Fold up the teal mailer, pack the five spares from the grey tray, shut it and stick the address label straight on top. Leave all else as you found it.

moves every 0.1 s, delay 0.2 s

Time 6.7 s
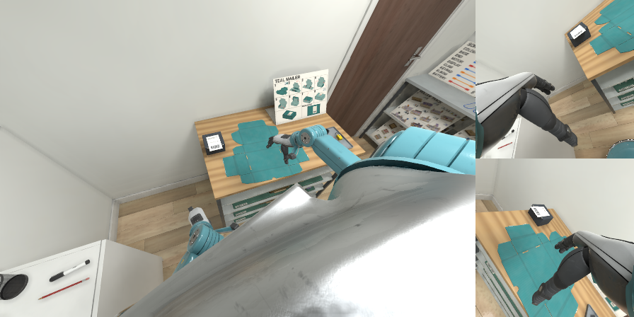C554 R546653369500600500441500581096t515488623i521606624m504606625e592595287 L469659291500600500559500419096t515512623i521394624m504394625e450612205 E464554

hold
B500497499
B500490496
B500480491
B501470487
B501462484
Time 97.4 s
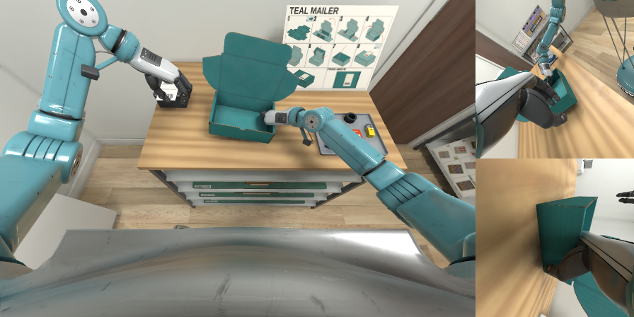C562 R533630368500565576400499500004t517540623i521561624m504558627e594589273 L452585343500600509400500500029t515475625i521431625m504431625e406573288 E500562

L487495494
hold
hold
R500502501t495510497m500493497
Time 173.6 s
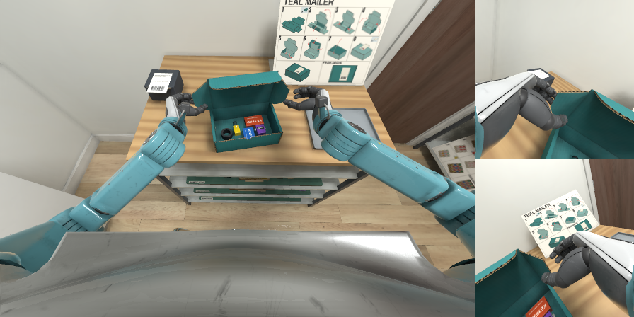C562 R541590351435543563570500572035t515522625i522572625m504572625e613581260 L468594348557543570578499437035t515478624i521429625m504428626e408599255 E500562

R489500507e489505510 L489500508 B492488502
R490500506e490505508 L490500507 B493489502
R491500506e491504507 L491500507 B493489502
R492500506500501500500e491503507 L491499507 B494490501
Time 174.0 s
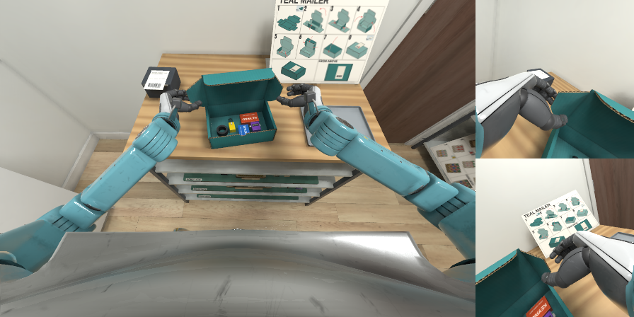C562 R536590354436543564571500571035t515522625i522572625m504572625e608583265 L464594352558542570577500436035t515478624i521429625m504428626e405597256 E500562

R493500504 L493499505500501500500 B495492501
R494500503 L495500504 B496494501
R496500503 L495501503 B497496501
R498500502 L497501502 B498497501
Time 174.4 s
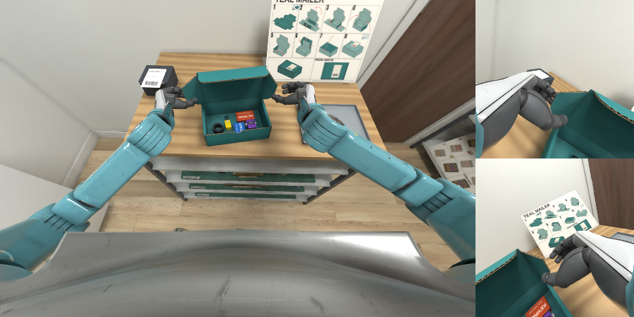C562 R533590356436543564571500570035t515522625i522572625m504572625e604585268 L460593355558543569577500436035t515478624i521429625m504428626e403595256 E500562

R498500501
hold
hold
hold
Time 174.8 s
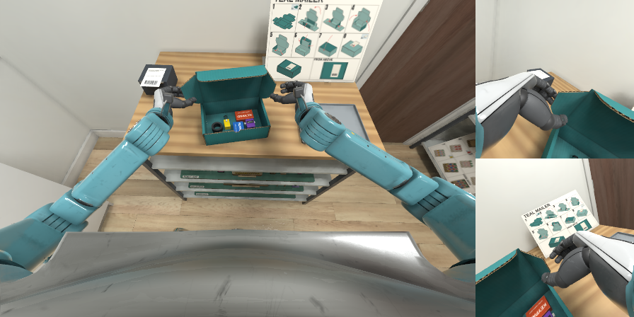C562 R532590357436543564571500570035t515522625i522572625m504572625e603585268 L459594356558543569577500436035t515478624i521429625m504428626e402595256 E500562

hold
R499499508500497500500t500506500i500495500m500495500 L501498503500503500500t500496501i500505500m500506500
R497499516500495500500 L501495507500505500500
R495500518500495500500t500506500i500495500m500495500 L500494509501506500500t500496500i500505500m501500500
R493501515500496500500t500505500i500494500m500495500 L500494508501506500500t500494500i500505500
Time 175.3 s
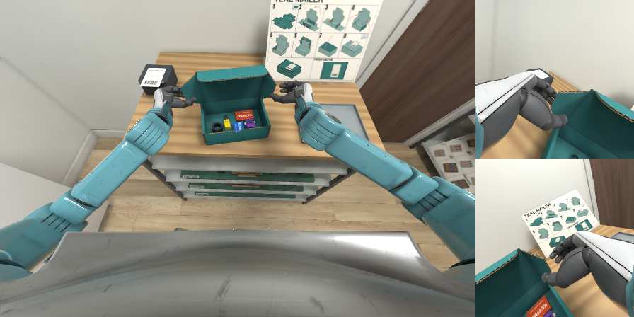C562 R532590358435543563570500572033t515523625i522571625m504571625e603585269 L460593356559543568576500434034t515478624i521429625m504429626e402594257 E500562

R492504511t500505500i500495500m500495500 Lt500494500i500505500m500496500
R491505508i500494500m500495500 L500498501i500505500
R494504504t500505500i500494500m500495500 Lt500495500i500505500
Rt500505500i500494500m500495500 Lt500495500i500505500
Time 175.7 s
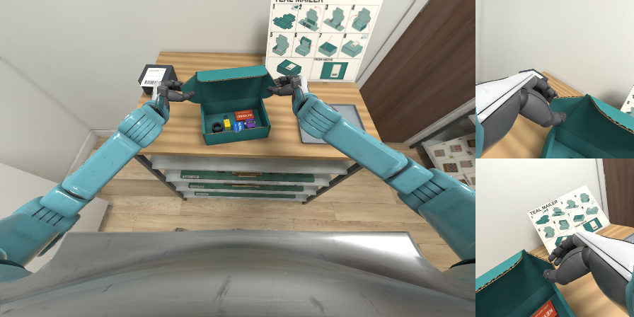C562 R529591364432543559566500575019t515530625i522564626m504564625e601584273 L460591359564542564571500429024t515471625i521436625m504429626e399591259 E500562

Rt500505500i500494500m500495500 Lt500495500i500505500
R499500499t500505500i500494500m500495500 L501500500500499500500t500495500i500505500
R496500499500505500500t499505500i500494500m500495500 L505501498500494500500t500495500i500505500
R492499498500510500500t499505500i499499499m500495500e482509505 L509501494500488500500t500495500i500506500
